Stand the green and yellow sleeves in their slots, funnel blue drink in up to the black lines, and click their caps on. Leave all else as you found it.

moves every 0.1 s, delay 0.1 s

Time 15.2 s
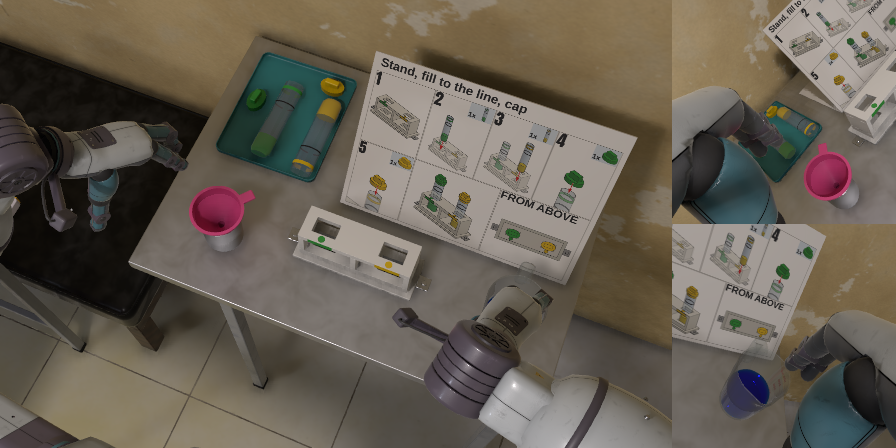C565 R550766333500600499571500571119t521486652i530630654m506630655e619714239 L425747384500600500430500429119t521514652i530370654m506370654e334770325

hold
R500498500 L500499500
R500494500e502509503 L500495500e503501505
R499489500e502512506 L499489500e506499508
R500485500e501507505 L500484500e506494508
R500481500e500500504 L500480499e505488507
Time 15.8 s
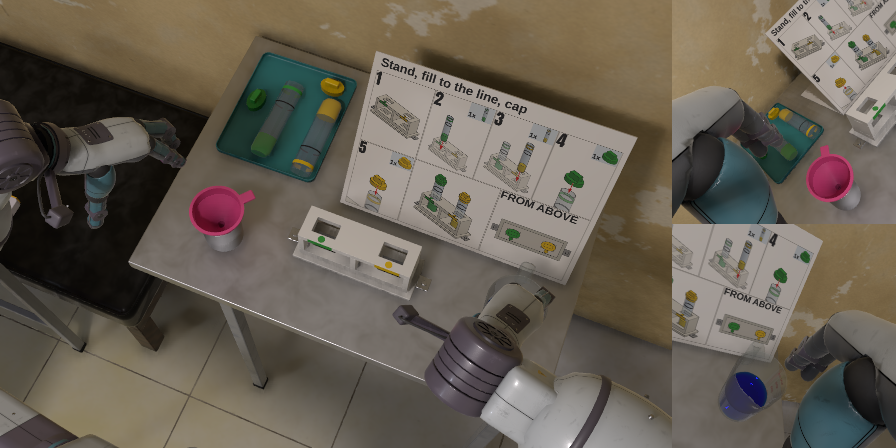C565 R550762333500600499571500571119t521486652i530630654m506630655e620717240 L425744384500600500430500429119t521514652i530370654m506370654e336770327

R499478499e499497503 L499477499e504484507
R499473500e498494503 L500473500e505482509
R500471500500500499500e498493503 L500471500500500500500e506481511
R501475500e498491502 L500474500e505482508
R500479500e498490501 L500479500e503483504
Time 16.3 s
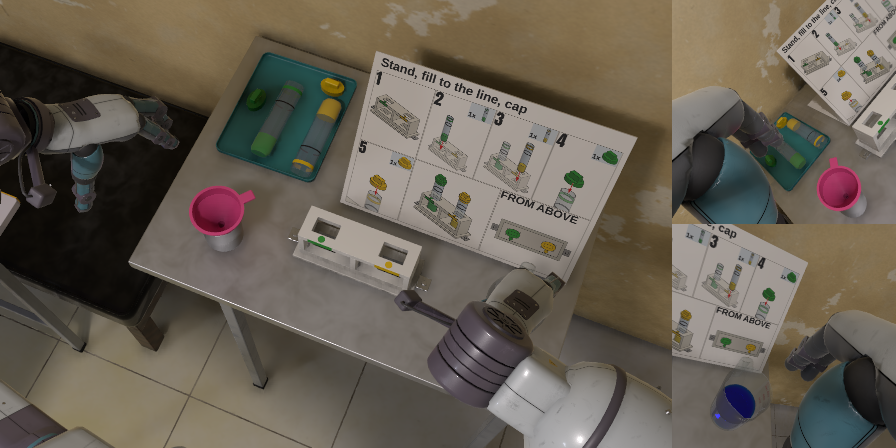C565 R550747332501600500571500571119t521486652i530630654m506630655e619713242 L424729383500600500430500429119t521514652i530370654m506370654e339759333

R500479500e498488501 L500479500e502483503
R500477500e498487501 L500477500501500500500e503481505
R500480500e498489500 L500480500e503484504
R500481500e498489501 L500480500e503484504
R500479500e498487500 L500480500e502482503
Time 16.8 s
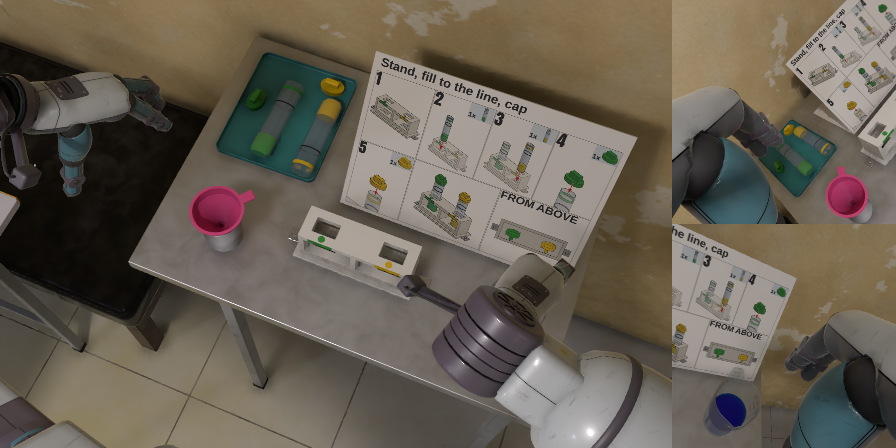C565 R550735332501600500571500571119t521486652i530630654m506630655e617707243 L424717383500600500430501429119t521514652i530370654m506370654e341750335

R499480500e498488500 L500481500e502483503
R499482500e498488500 L500481500e502484502
R500479500e497487500 L500478500e503481503
R500477500e497485499 L500478500e502481502
R500477500e497485499 L500478500e502480502
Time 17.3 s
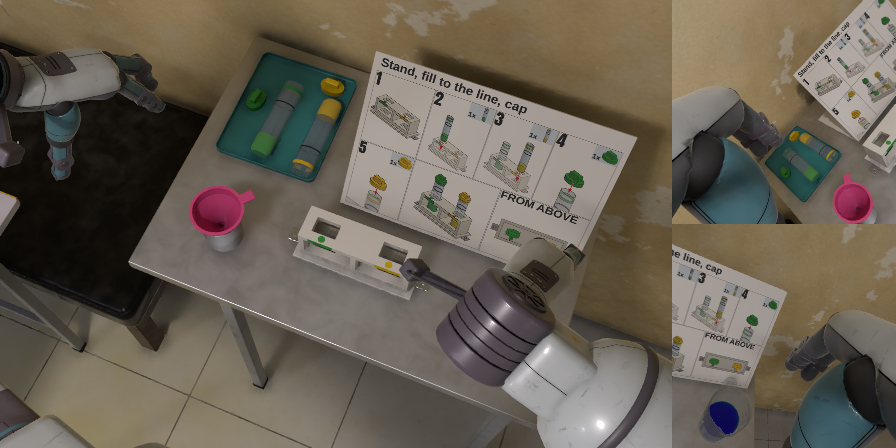C565 R550723332501600500571500571119t521486652i530630654m506630655e616699243 L424706383501600500430501429119t521514652i530370654m506370654e342740337

R500478500e496485498 L499478499e502481502
R500477500e496486498 L499476499e502479503
R500478500e496487498 L500477500e502480502
R500480500e495489498 L501479500e502481502
R500483500e495491497 L501482501e502483501
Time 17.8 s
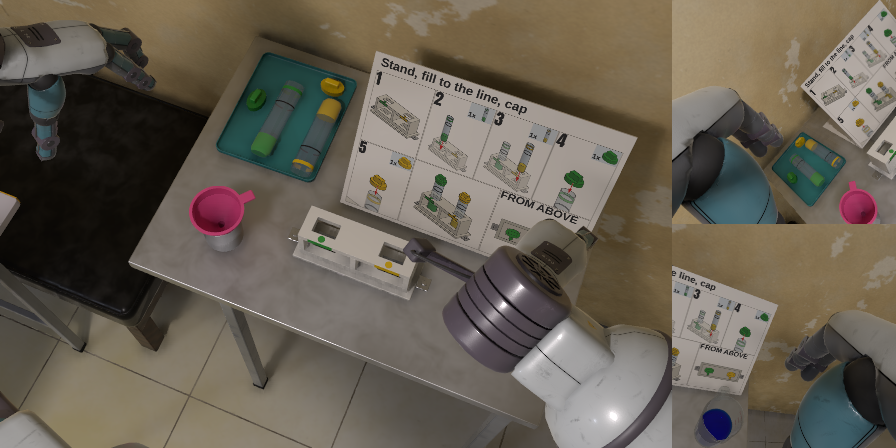C565 R550712332501600500571500571119t521486652i530630654m506630655e614693242 L424694383500600500430500429119t521514652i530370654m506370654e343731338

R501488500e494494496 L500487501e501486499
R501493501e495500497 L500492501e502492499
R500499501500500501500e496509501 L501498501499500500500e504498501
R500503501e498511503 Le504501502
hold
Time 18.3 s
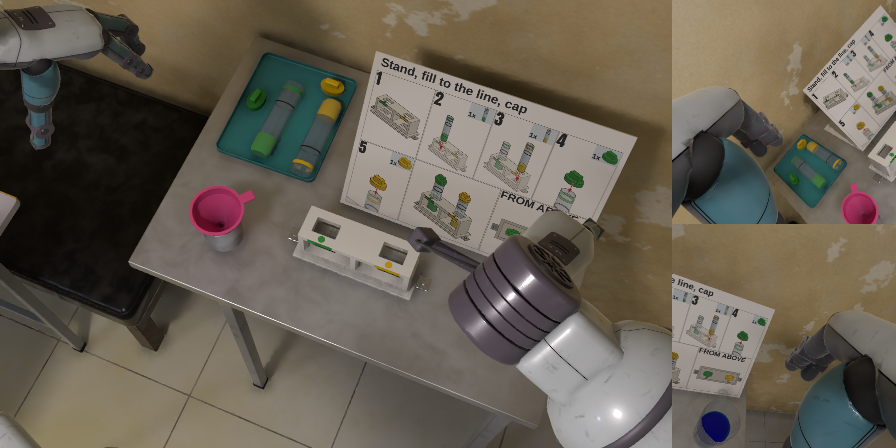C565 R550709333500600499571501571119t521486652i530630654m506630655e611694241 L425690384500600499430499429119t521514652i530370654m506370654e344725338

hold
hold
hold
Li499500500m500503500
Li497500500m500524497
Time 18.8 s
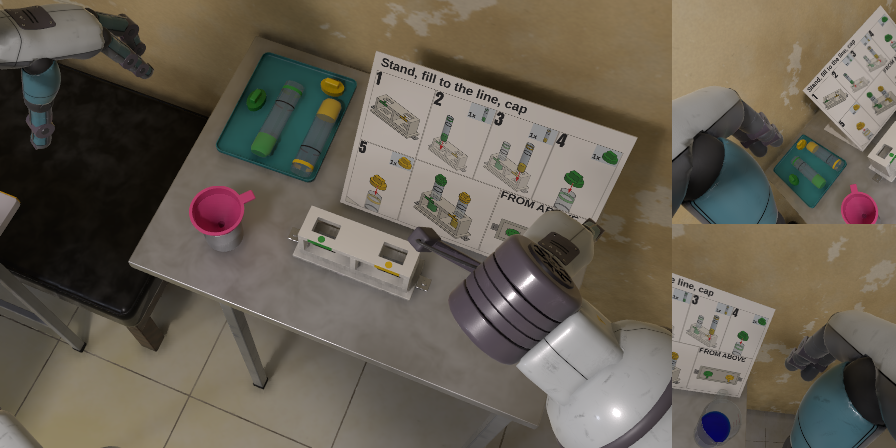C565 R550709333500600499571500571119t521486652i530630654m506630655e611693242 L425690384500600499430500429119t521514652i530370654m506370654e344725338

Li494500500m501557479
Li493500499m502566451
Lm502545446
Lm502517464
hold
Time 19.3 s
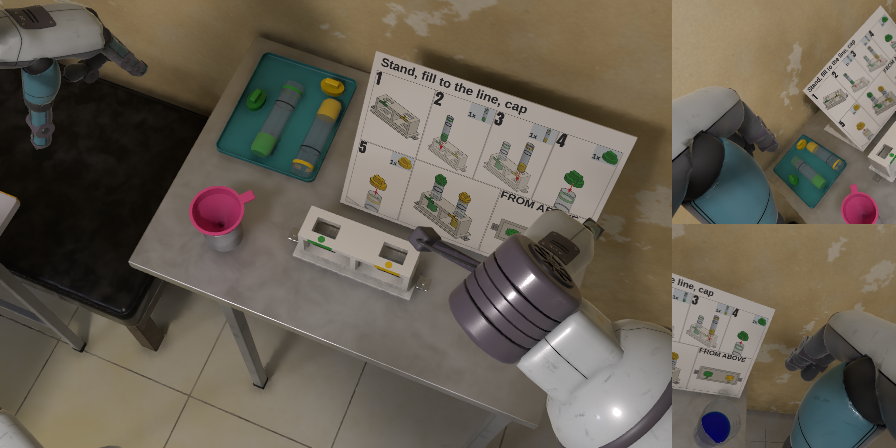C565 R550708333500600499571500571119t521486652i530630654m506630655e611693242 L425690384500600499430500429084t521514652i522374654m508445598e344725338

Lm500500495
R500500500t500501500i500499500m500499500 Li500501500m500500498
R500506500502500499500t500502500e502497495 L503504505t500496501i500504500e497498498
R500515501506501498500t500502501i500498501m500497500e506493489 L508510513501502500500t500493501i500507500e493496494
R500526502510503496500t500500501i500500501m500499500e508491484 L513517523502504499500t500490501i499506499e493497494
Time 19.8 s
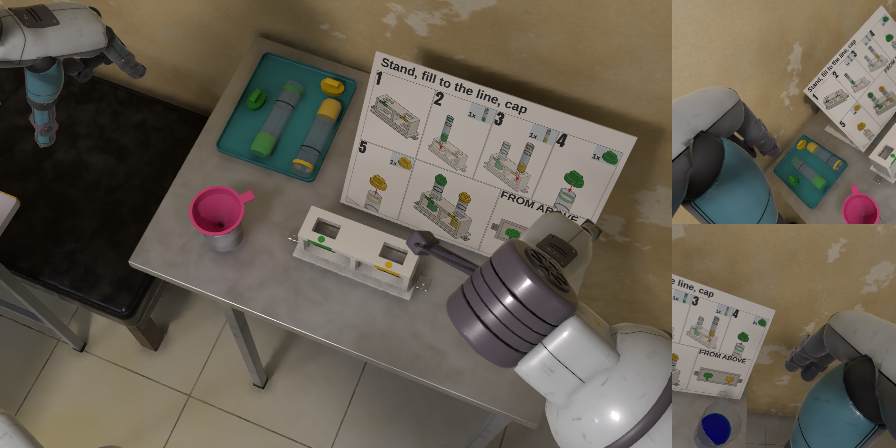C565 R550710333501600502571498571119t521488652i530628654m506629654e611693241 L426691385500600499429500429077t522511653i522381656m508446593e344725338

R499536502514503495500e507498484 L518522531504506498500t500490500i500506498
R495543504516503495500e504515490 L521525536506509497500t500490500i500507499
R491548505517503495500e499531498 L522528538507512496500t500490500i500509500
R488550507517503495500e496538502 L521529538507514495500t500490500i500510500e505514499
R487550506517503496500e494540504 L520530537508515494500t500489500i500510500e507516500
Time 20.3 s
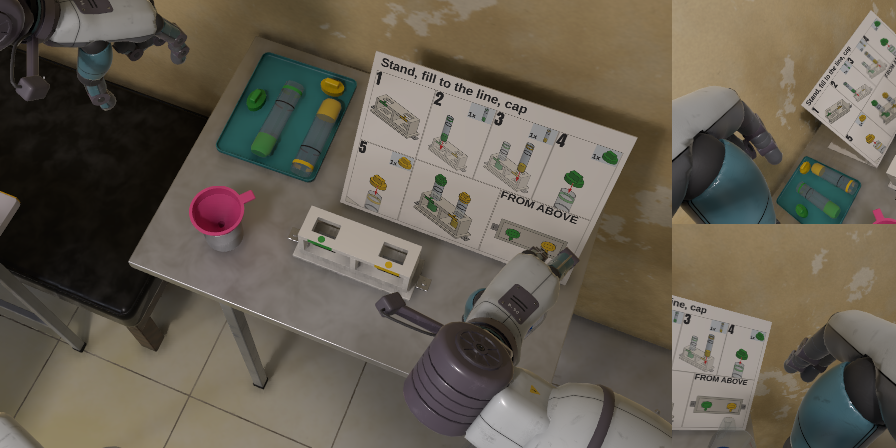C565 R548732336511595528574473562119t521488652i530627655m506629654e614697235 L436704403504600507419508442055t522495653i522393655m509446593e342725336

R488552505518503496500e493543503 L519532536508515495500t500489500i500510500
R490552504518503497500e491545501 L518534535508515496500t500489500i500505500
R495551503518503498500e491544496 L518533534508515496500t500491500i500505500
R500551502518503499500e492544490 L517535534507515496500t500497500i500505500m500500499
R507550499518502500500e494548477 L516537533506515497500t500502500i499500500m500499500
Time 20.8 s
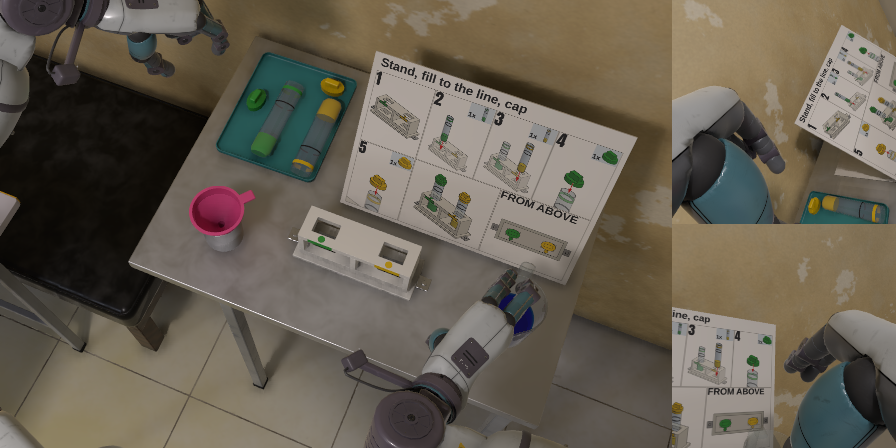C565 R543761340518578559575450543119t521488652i530626655m506629654e609725235 L447724424516597517406520472033t522479653i522406655m509446593e346727339

R515547497518501502500e497544466 L515536532505514497500t500499500i500501500m500500501
R526543493516500505500e503531457 L515537531504513498500t500494499i501507499m500500499
R536537490515498507500e509517449 L516538531504513499500t501482497i502518497m500500496e513484518
R537528490511496508500e511506451 L513534527504511500500t500499500i500499500m500500501
R532518492506496508500e511497460 L510527521503508500500i499492501m500500502
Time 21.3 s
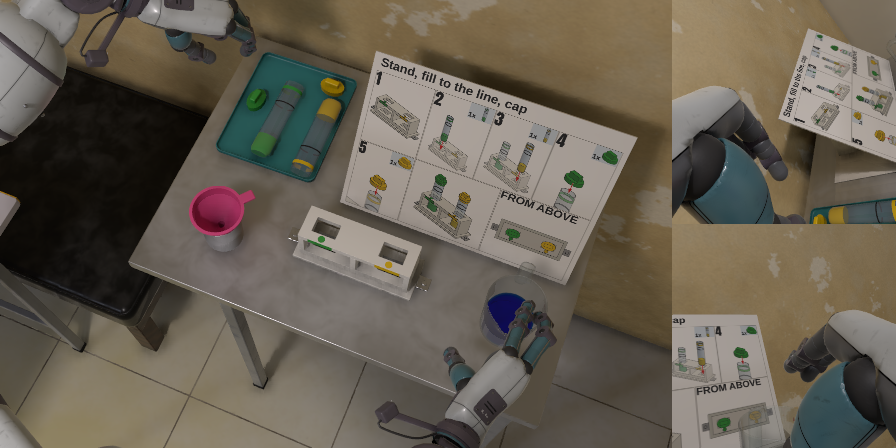C565 R555780338513562578579446530119t521488652i530626655m506629654e610738217 L455743440522596518403523496017t522469652i523417653m509446590e350721345

R527510494504496508500e510493467 L507521517502506500500
R525508495503496508500e508492470 L505520515501506501500
R523507495502496508500e507491472 L505522516501506501500
R522505496501496509500e507488475 L506522517501506501500t500501500e525525511
R521506497500495509500 L507524516501506502500e531535511
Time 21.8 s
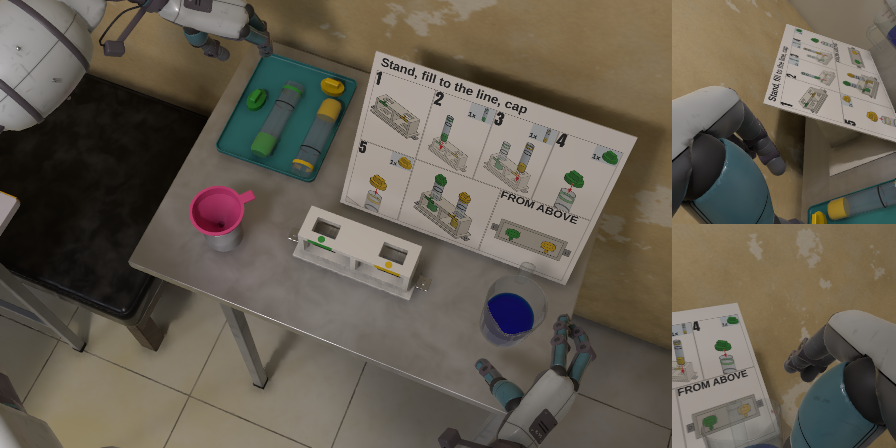C565 R568786335496557582585458533119t521488652i530626655m506629654e616734197 L459756449523596517403522510030t521477653i522407654m509446593e361722354

R520505498499494509500 L508525517501506503500e537537511
R521504498498492511500e504490472 L509532520501507504500e548538514
R522504499497491513500e502495468 L511540524500509506500e556528518
R519507500496490515500e501498473 L513547524499510508500
R515505503496490515500e500497481 L513546524499509510500
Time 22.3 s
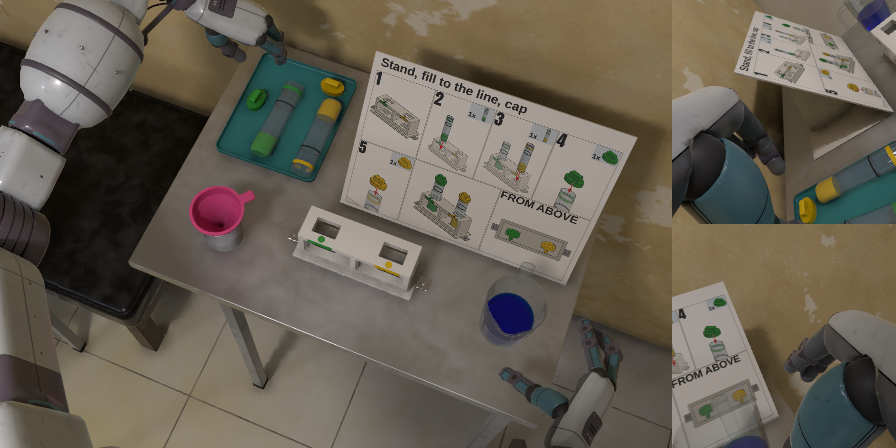C565 R577789334474557578586476546119t521488652i530626655m506629654e618731186 L463773459520597514404516524031t521477653i522407654m509446593e381737361

R510505504496490514500e500497488 L511545521498508511500
R508504504496491512500e501496493 L509541518497508511500
R506503503497493509500e501497497 L506533513498506510500
R504500502498496506500e501497499 L504520508499503507500
R502499501499498503500 L500509504500501504500
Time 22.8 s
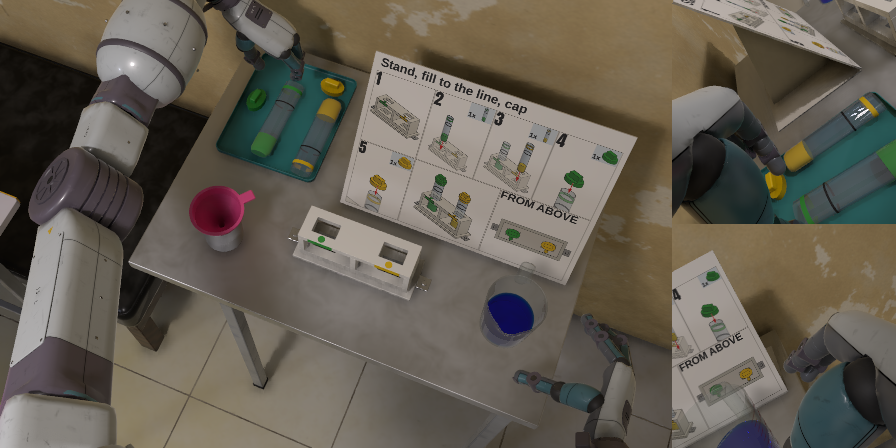C565 R581791336450554568580499560119t521488652i530626655m506629654e618729180 L468794468505600508407502537031t521477653i522407654m509446593e412734372

L499503501
L499500500501500501500
hold
R500501500
hold
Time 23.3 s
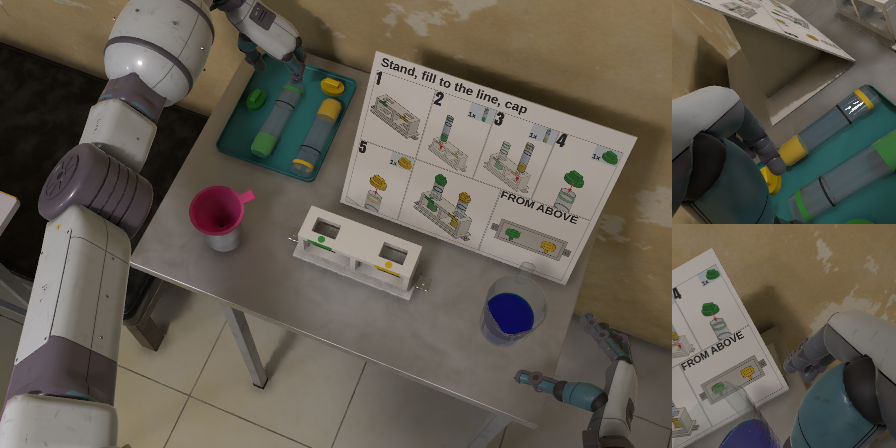C565 R581791336449553567580500561119t521488652i530626655m506629654e618729180 L468795469503600508408500538031t521477653i522407654m509446593e416733373

hold
L502508494
L504516487
L505522485
L505523487500501500500
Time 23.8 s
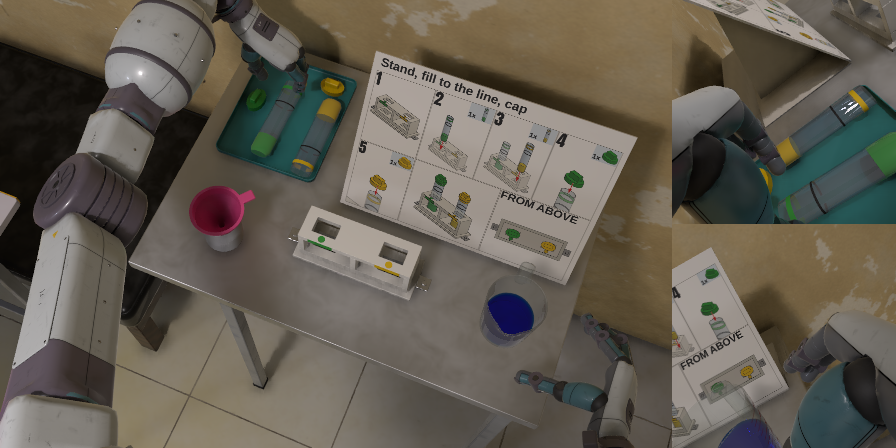C565 R581791336449553567580500561119t521488652i530626655m506629654e618729180 L469801465503600508407499538031t521477653i522407654m509446593e412738370

L504523492
L503521497500502500500t500498500i500501500
L501517501500502500500t500495500i500504500
L501515501500502500500
L501508501t500496500i500504500
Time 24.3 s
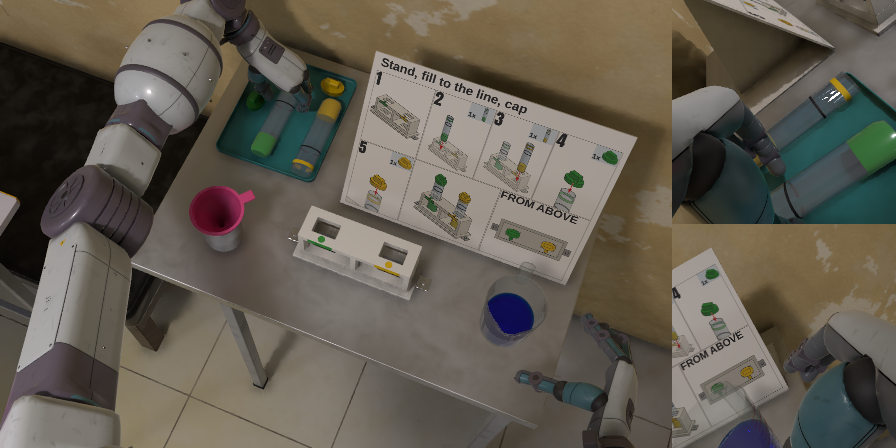C565 R581791336449553567580500561119t521488652i530626655m506629654e618729180 L471811463503600508409500541027t521474653i522409654m509446593e414742369

L500503500t500497500i501504500
L499499500500500500500t500497500i501504500
Lt500497500i500504500
Lt500496500i500504500
Lt500498500i500502500
Lt500490498i501509498m500500497
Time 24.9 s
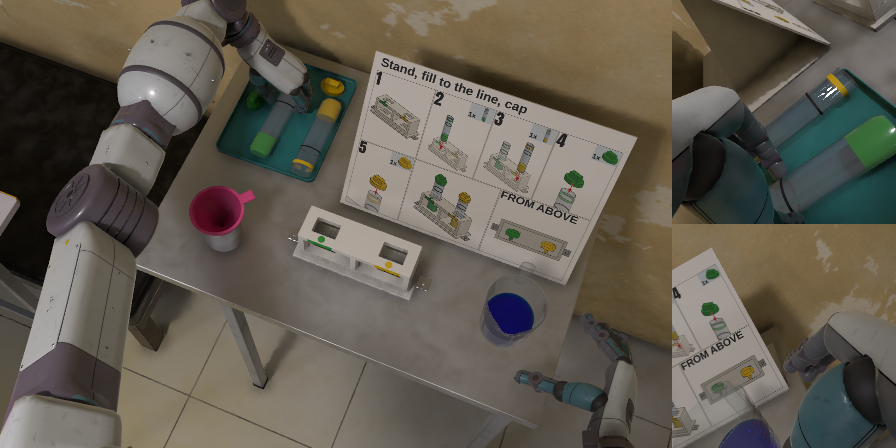C565 R581791336449553567580500561119t521488652i530626655m506629654e618729180 L471812463503600508409500541020t522470653i522414655m509446593e416741369

Lt501483496i502517496m500501496
L500499500t502481495i503518495m500500496
L500490500t502480495i503519495m500500496
L500480499501500499500m500500496
L499473496504501497500m500500496
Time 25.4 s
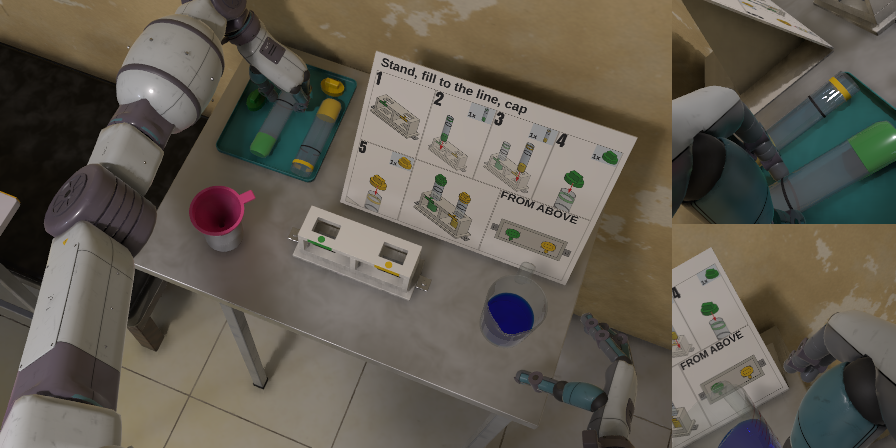C565 R581791336449553567580500561119t521488652i530626655m506629654e618729180 L471809463503600508409500541017t522468653i523416654m509446587e415741369

L498471492507501494500m500500496e459505489
L497472487511501491500e445505485
L497475483513502489500m500500496e440505479
L497477479513502488500e444505477
L497476479513502488500e448502475
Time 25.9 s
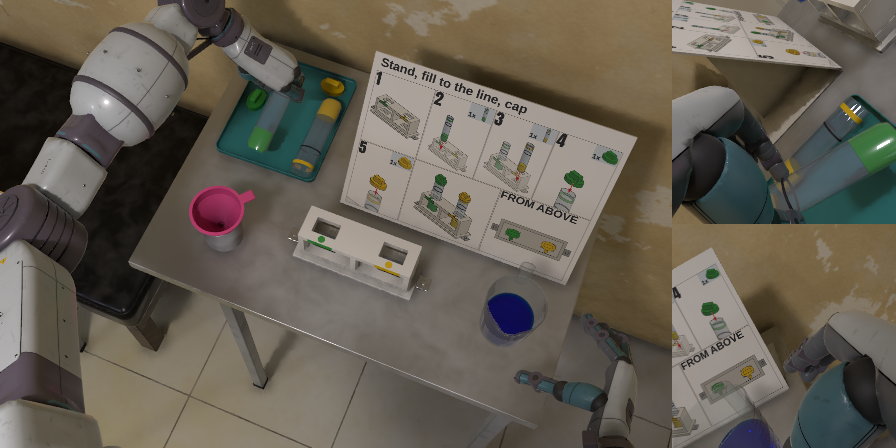C565 R580791336449553567580500561119t521488652i530626655m506629654e618729180 L470795457516595526410503544017t521468653i523416654m509446581e391743362

L498477478513502489500m500499498
L498480478512502490500
L499480477512502490500e466507474
L500480476512502489500e474520469
L500481474513502490500e478526466
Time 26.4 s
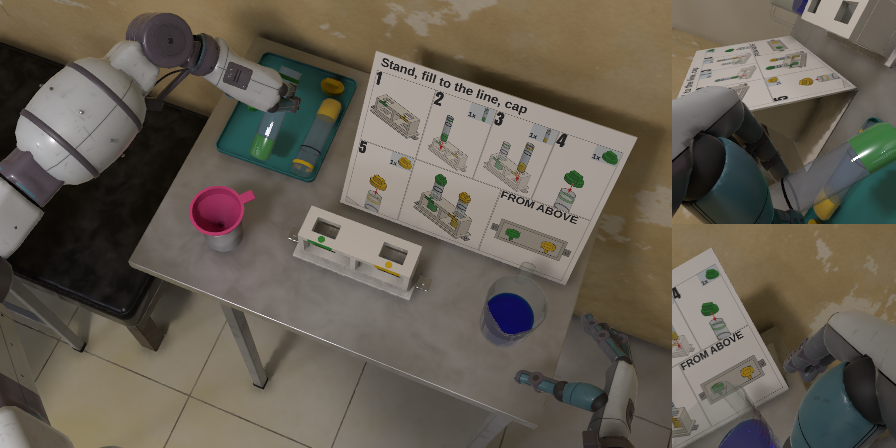C565 R581791336449553567580500561119t521488652i530626655m506629654e618729180 L471782446533582547413508548018t521468653i523416654m509445579e367744349

L500482471514501490500e479526463
L502481469515501489500e481527461
L503482467515501489500
L505485466516500490500
L507486466516500490500
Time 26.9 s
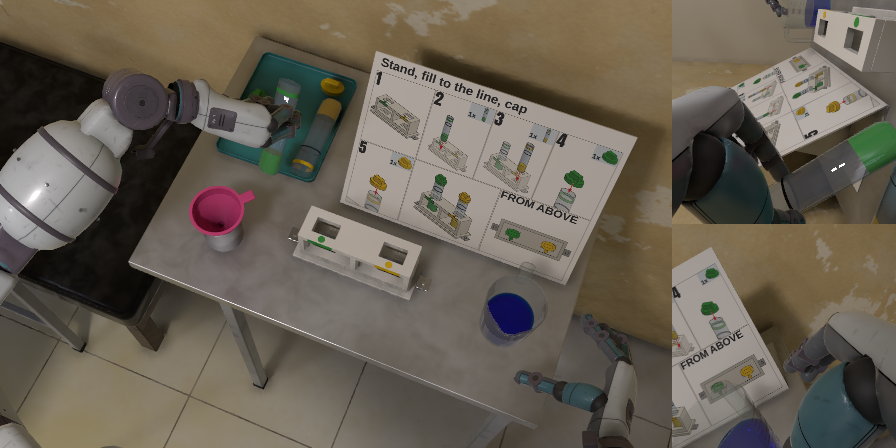C565 R581791336449553567580500561119t521488652i530626655m506629654e618729180 L472771430548559566415511552018t521468653i523416654m509445579e357758329

L509489465516500490500
L511491465516499491500
L513493464516498491500
L515496463517497492500
L516499462517496493500
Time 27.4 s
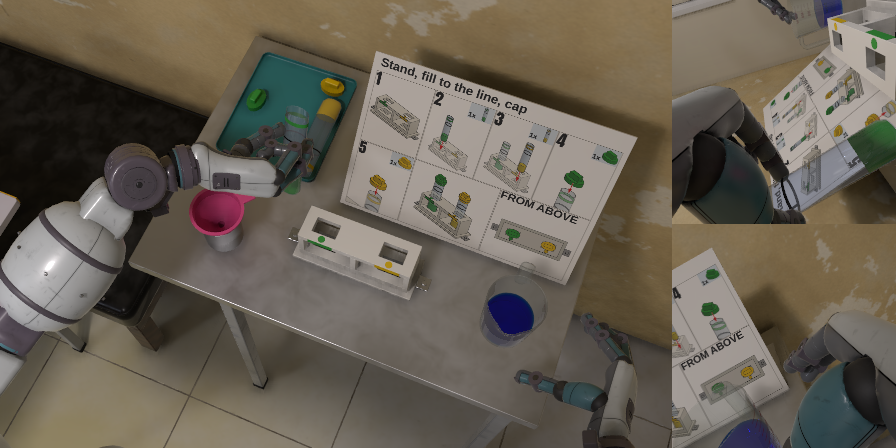C565 R581791336449553567580500561119t521488652i530626655m506629654e618729180 L479764412553528580416508553018t521468653i523416654m509445579e358777305

L518501463516495493500
L519505464516494494500
L518507468515492496500
L515507474512490498500
L511505482508492499500
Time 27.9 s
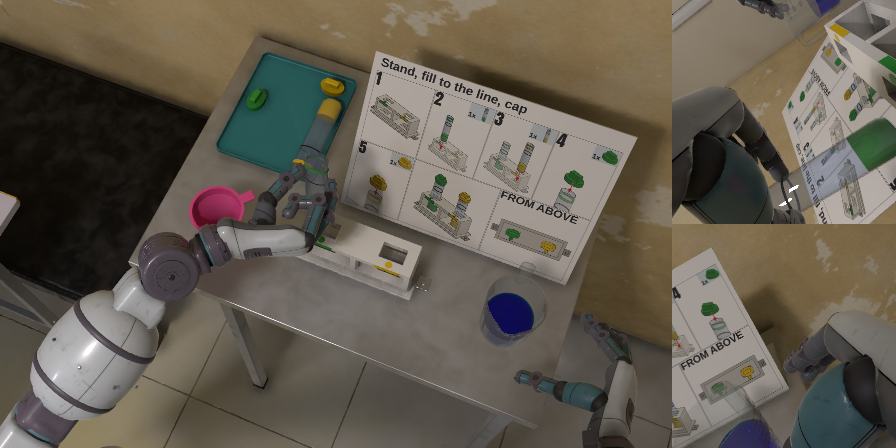C565 R581791336449553567580500561119t521488652i530626655m506629654e618729180 L488765392541496591409501541018t521468653i523416654m509445579e370795274

L507504488505495500500
hold
hold
L500500500500500500500
L500500500
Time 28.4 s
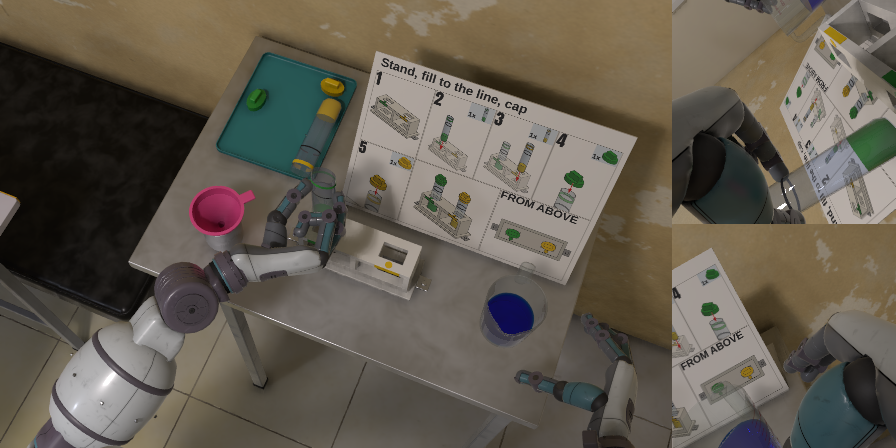C565 R581791336449553567580500561119t521488652i530626655m506629654e618729180 L490766389537492593407499537018t521468653i523416654m509445579e374797268

L500501499
L501506498498501500500
L502512497497501500500
L501514498
L500516499e496497496
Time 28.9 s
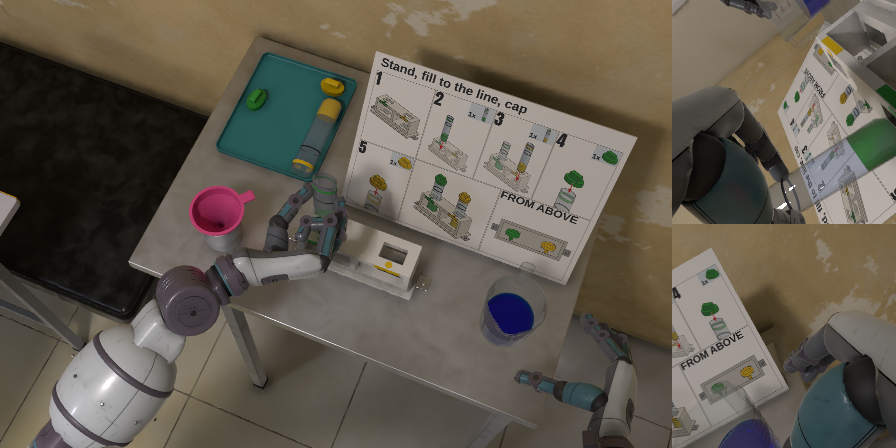C565 R581791336449553567580500561119t521488652i530626655m506629654e618729180 L491770388538494592407501538018t521468653i523416654m509445579e372796267

L500519499e493496497
L500520498
L499518499
L499513500
L500511500
